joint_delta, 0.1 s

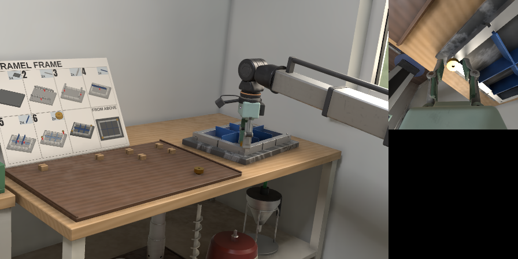R joints 2 96 167 167 0 -96 126, 839 -30 65, 0 0 -100, 79 -61 0, 42. Torso joints 578. Base. Camera -150 1242 521, 67 -70 -26, -70 -70 9

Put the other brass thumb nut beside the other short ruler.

B500500500
